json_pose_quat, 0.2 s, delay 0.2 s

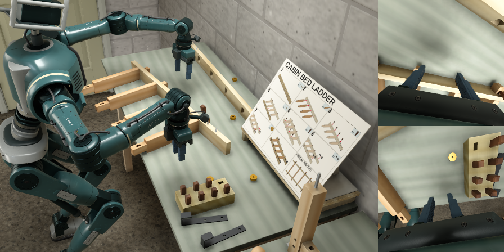R 386 -450 115, 0 0 -100, 8 -100 0, 32. L 584 52 113, -4 -1 -100, 23 -97 0, 75. Base. Camera 69 -1371 964, 28 74 -60, 93 -36 0
{"right": {"position": [0.386, -0.450, 0.115], "rotation": [0.001, -0.999, -0.038, -0.001], "gripper": 0.032}, "left": {"position": [0.584, 0.052, 0.113], "rotation": [0.003, 0.993, 0.117, -0.021], "gripper": 0.075}, "base": [0.000, 0.000, 0.000]}

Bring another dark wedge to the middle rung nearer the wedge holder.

{"right": {"position": [0.417, -0.539, 0.116], "rotation": [-0.001, -1.000, -0.013, 0.000]}}
